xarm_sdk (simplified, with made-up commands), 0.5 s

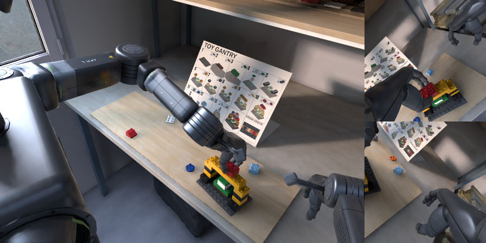R 582 -205 89, 0 0 -100, 83 55 0, 54, tips 14 12 124, 23 80 125, 6 81 125, -10 40 66, -22 39 59. L 466 -7 134, 0 -1 -100, -100 -7 0, 26, tips 16 -25 124, 23 -66 125, 6 -66 125, -10 -43 56, -22 -42 51. Base. Camera 73 -343 705, 43 64 -63, 83 -56 0
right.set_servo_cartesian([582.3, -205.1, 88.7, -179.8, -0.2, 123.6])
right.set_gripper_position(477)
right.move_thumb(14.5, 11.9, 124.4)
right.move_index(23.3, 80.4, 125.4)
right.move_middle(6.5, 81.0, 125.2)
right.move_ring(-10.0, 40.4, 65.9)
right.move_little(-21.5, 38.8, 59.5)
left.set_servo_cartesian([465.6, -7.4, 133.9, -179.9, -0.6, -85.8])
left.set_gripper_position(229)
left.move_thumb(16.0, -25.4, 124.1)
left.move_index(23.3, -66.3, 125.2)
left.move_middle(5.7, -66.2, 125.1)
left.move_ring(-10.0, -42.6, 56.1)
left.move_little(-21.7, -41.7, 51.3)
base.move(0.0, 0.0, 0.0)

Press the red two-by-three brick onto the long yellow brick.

right.set_servo_cartesian([582.4, -205.1, 88.7, -179.8, -0.1, 123.6])
right.set_gripper_position(475)
right.move_thumb(14.6, 12.0, 124.4)
right.move_index(23.3, 80.6, 125.5)
right.move_middle(6.4, 80.6, 125.1)
right.move_ring(-10.0, 40.4, 65.7)
right.move_little(-21.2, 38.8, 59.6)
left.set_servo_cartesian([464.8, -7.5, 136.8, -179.8, -0.5, -85.8])
left.set_gripper_position(277)
left.move_thumb(15.5, -22.1, 124.3)
left.move_index(23.2, -68.4, 125.2)
left.move_middle(5.8, -68.5, 125.2)
left.move_ring(-10.1, -42.8, 55.8)
left.move_little(-21.2, -41.3, 51.6)
base.move(0.1, 0.0, 0.0)
